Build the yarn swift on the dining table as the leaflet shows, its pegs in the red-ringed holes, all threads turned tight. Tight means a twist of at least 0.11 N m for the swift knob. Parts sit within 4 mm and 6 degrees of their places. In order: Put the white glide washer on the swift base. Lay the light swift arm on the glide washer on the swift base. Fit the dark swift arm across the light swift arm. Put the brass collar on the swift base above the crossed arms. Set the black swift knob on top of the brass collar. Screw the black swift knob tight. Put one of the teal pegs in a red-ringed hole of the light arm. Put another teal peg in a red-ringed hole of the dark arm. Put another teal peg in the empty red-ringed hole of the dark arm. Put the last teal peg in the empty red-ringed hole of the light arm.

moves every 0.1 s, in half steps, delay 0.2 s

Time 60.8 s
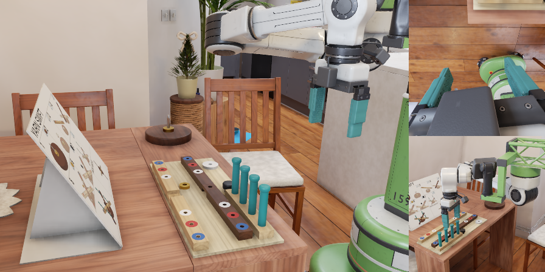C519 R566563443500600500452500588094e513523508

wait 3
Re499496502
Re498496501
hold
R500502500e499492502
Re499490502
Re499486502
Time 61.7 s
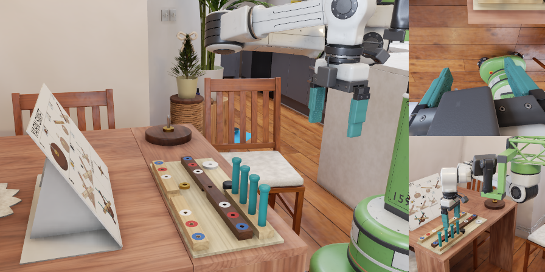C519 R566563442500600500452500588094e513522508

Re499490502
Re499490502
Re499490504
Re499490504
Re501488504
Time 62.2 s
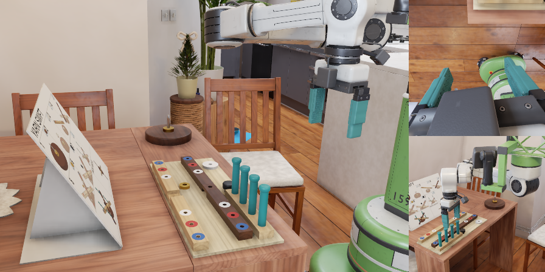C519 R566563442500600500452500588094e513519508

Re501488504
Re503486505
Re503486503
Re503484503
Re503484503
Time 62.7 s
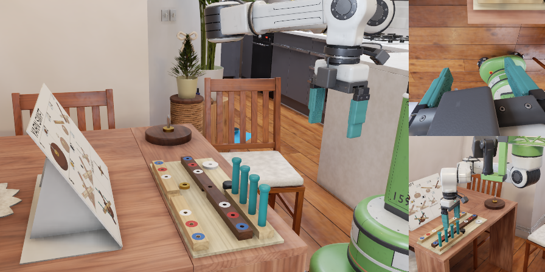C519 R566563442500600500452500588094e513516509

Re503486505
Re503486505
R500498500e503486503
Re503490503
hold
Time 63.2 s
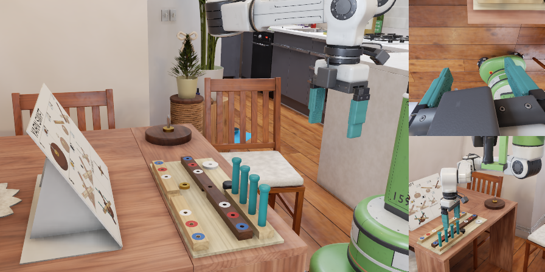C519 R566563442500600500452500588094e514512510

Re501494502
hold
R500496500
hold
hold
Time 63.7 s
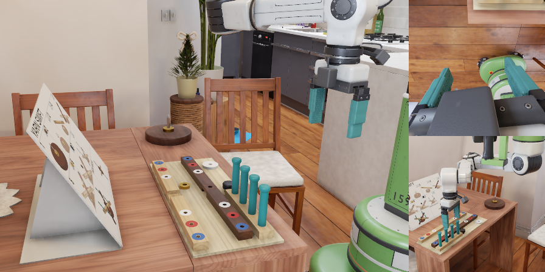C519 R566563442500600500452500588094e514510511

hold
B503497497
B510490489
B518482479
B524475471
B527472468
B526474470
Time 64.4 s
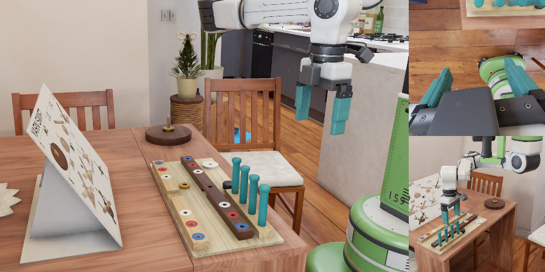C519 R557563448500600500455500589094e507510518

B521479476
B513487485
hold
hold
hold
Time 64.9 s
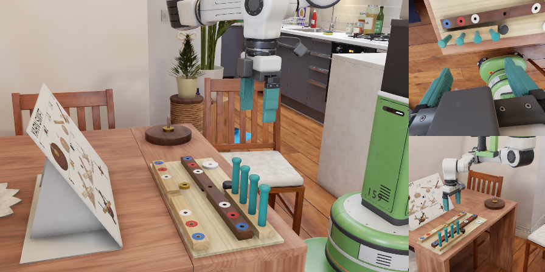C519 R530563466500600500464500593094e487510540

hold
hold
hold
R488512516500500500470
R472526536
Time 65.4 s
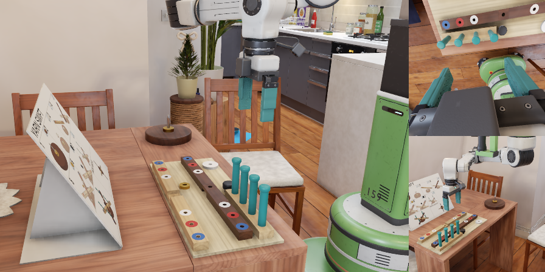C519 R530563466500600500464500593094e487510540

R459542556500502500500
R450552569
R448558578e522518610
R451560583500502500500
R456560586
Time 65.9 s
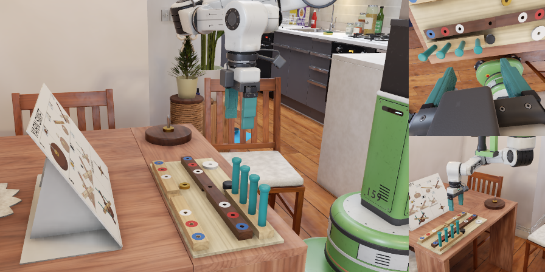C519 R520573478500600500465500594076e489515555

R461560587500502500500
R465560590e548508597
R472560592501502502500e551504592
R479560592e556504589
R485558593500502500500e561504583
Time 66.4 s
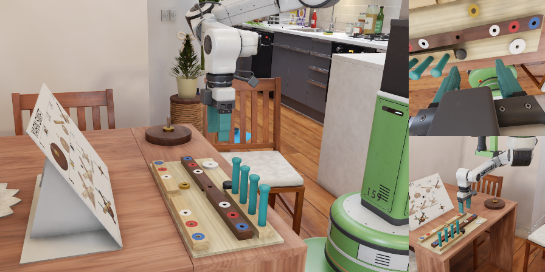C519 R510589501500600500466500594064e500519583

R489556594500502500500e564500578
R495554590500502500500e561496569
R498542573
R500530549
R502516524
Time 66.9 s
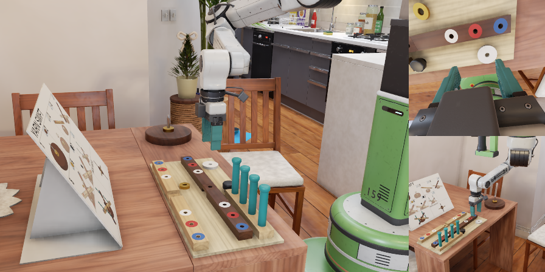C519 R507604525500600500468500595064e515519604

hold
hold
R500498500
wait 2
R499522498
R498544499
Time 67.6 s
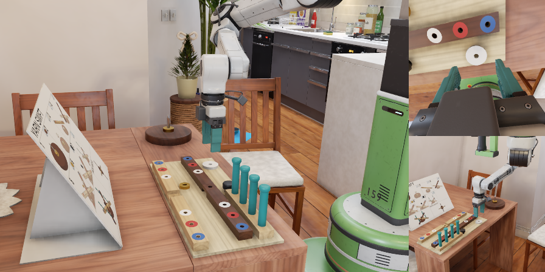C519 R507607529500600500468500595064e520519609

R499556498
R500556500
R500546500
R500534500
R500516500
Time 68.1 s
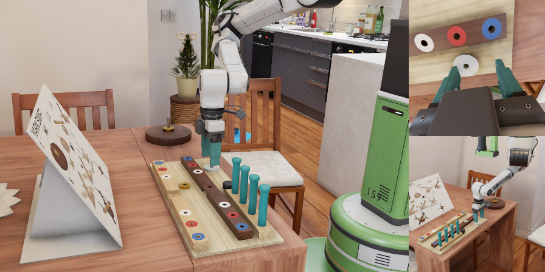C519 R507619529500600500468500595064e521526607

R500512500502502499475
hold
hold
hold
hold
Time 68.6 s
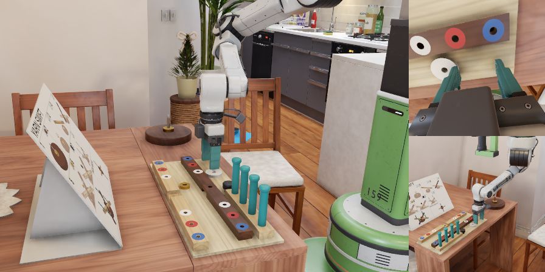C519 R507620528501600498468502595060e522528607

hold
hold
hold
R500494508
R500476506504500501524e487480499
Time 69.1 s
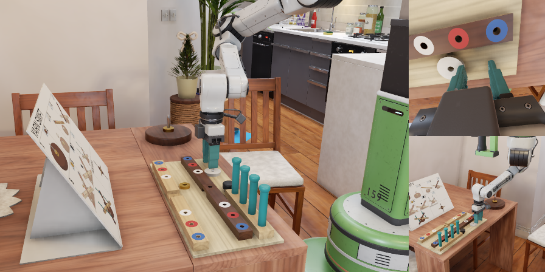C519 R507620528500600498468502595040e522528606

R501460487502500501500
R503456472
R506464459
R506472453
R507480455
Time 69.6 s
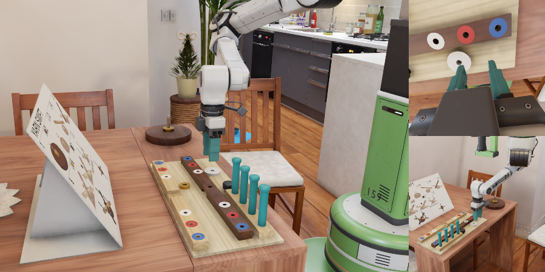C519 R507613525500600500468500595045e519525606

R505484464
R501490479
hold
hold
hold
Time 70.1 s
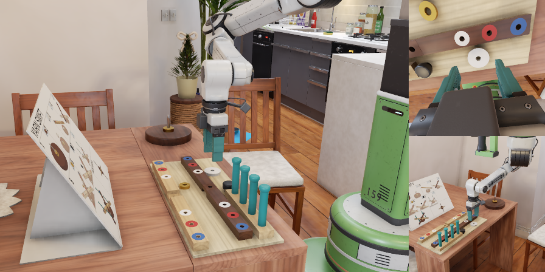C519 R508609516500600500468500595064e514527599

R501520504
R502538506
R502550506
R501548504
R501540502e504516493
R500528500
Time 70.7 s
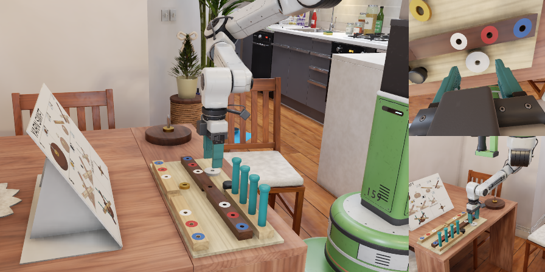C519 R508615517500600500468500595064e515530598

R500516500
hold
hold
R500498500500500500475
hold
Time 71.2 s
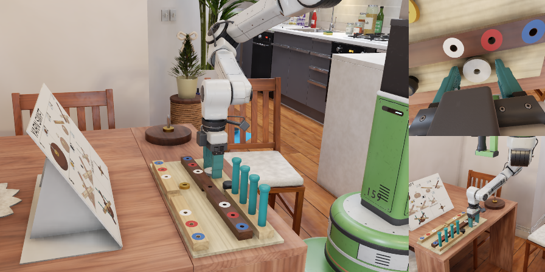C519 R508622517500600500468500595064e516533597

hold
hold
hold
hold
hold
hold
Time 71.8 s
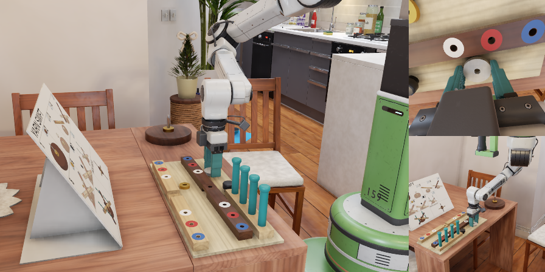C519 R508622517500600500468500595047e516533597

R501478502
R498452507500502500500
R488434526500508500500
R475430548500514500500
R465446571500520500500
R457466588500524500500e541444562
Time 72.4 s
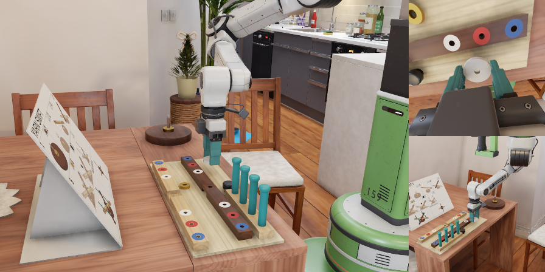C519 R507612521500600500472500596047e516529601

R452480595500526500500
R451484598500526500500
R453486599502526499500
R453486597502528499500e545464538
R453486597500528500500e539462531
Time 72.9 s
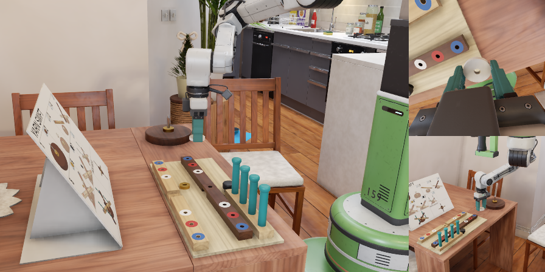C519 R495604544500600500493500600047e527515616

R451486598500526500500
R453486597500526500500
R453486597501528502500
R453486597501528502500e524480514
R453486597500526500500e513476509
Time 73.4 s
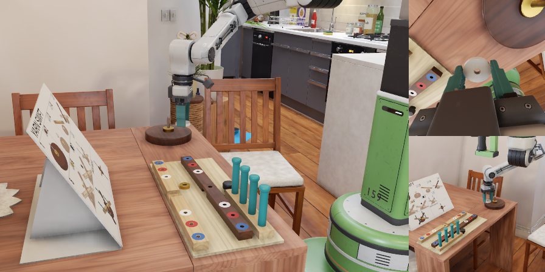C519 R483600570500600500518500598047e538507624

R452484593502526499500
R457486588502524499500
R466488569500520500500
R478492549501514502500
R488496526
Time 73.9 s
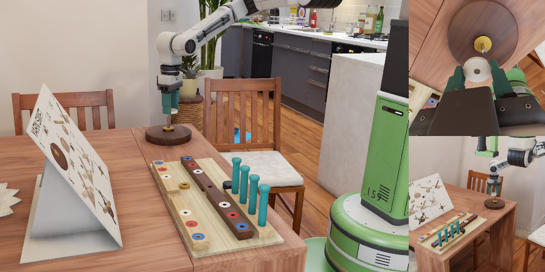C519 R471597594500600500540500592047e542502626

hold
R500500500500500500500
hold
hold
R501514498
R503530495e490514494
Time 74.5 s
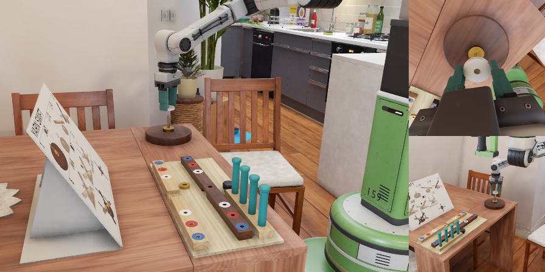C519 R469596598500600500544500590047e543502627

R503534495
R501526498500500500500
R502526499
R500528500
R500532500
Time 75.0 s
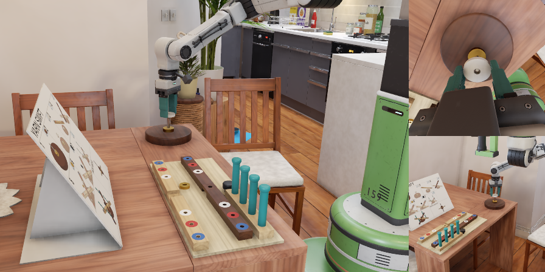C519 R470603598500600500545500590047e541505626

R500536500
R500536500
R500532500500500500515
R502520499
hold
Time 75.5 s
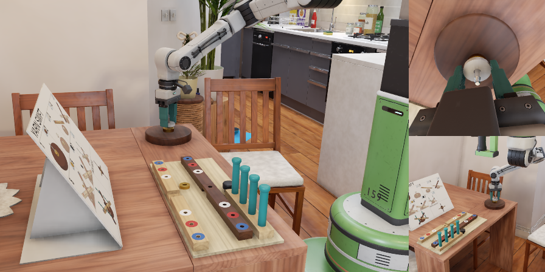C519 R469612598500600500544500590047e541512624

hold
hold
hold
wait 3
R500498500500454500500e492482500
R500496500500414500500
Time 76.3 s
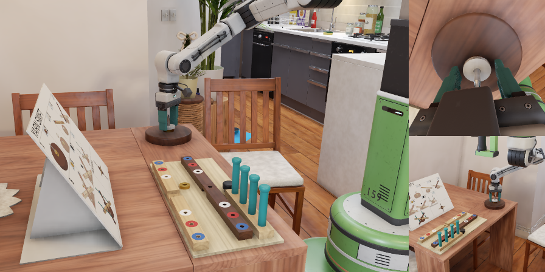C519 R470614598500600500545500590062e540513624

R499478498500424500500
R499458496500456500500e495456505
R501436489500468500500e496442507
R503428479500466500500
R505434466500464500500
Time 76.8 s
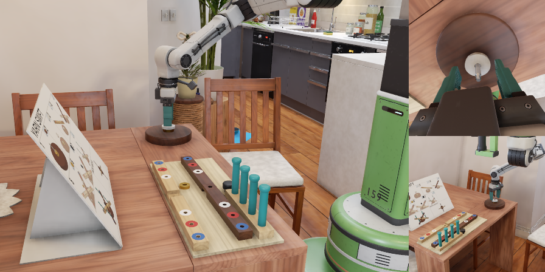C519 R470608597500600500496500600062e539506624

R507446455500464500486
R508462442499462498500
R509474430499462498500
R509488415500462500500e464490482
R511496406500462500500e457498476
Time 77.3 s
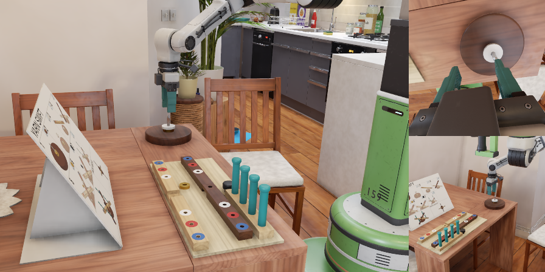C519 R471594586500600500463500593062e537495625

R514502401500462500500e454506473
R513506399500464500500e450512468
R513508399500464500500e447514462
R513506398498462501500e446514458
R514506397498462501500e445512454
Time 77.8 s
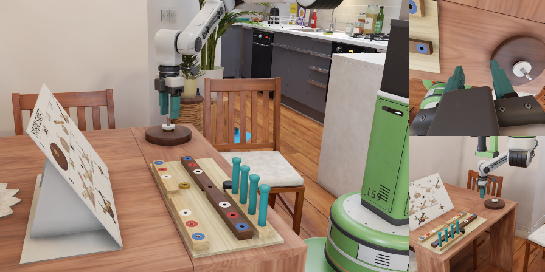C519 R474593561500600501434500575048e526495618

R513506398500462500500
R513506399500462500500
R513506399500462500500
R513506398500462500500
R513506398500464500500e443512424
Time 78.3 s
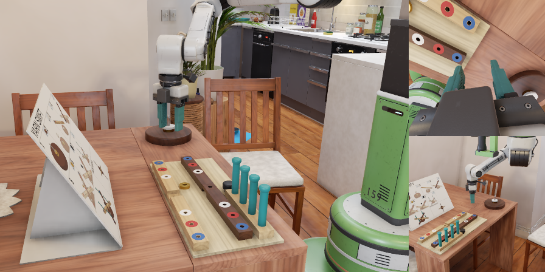C519 R477595534500600500412500548048e511498606

R513506399500464500500
R513504399498462501500
R513504398498462499500
R513506398500462500500e460512411
R513506399500462500500e463506404
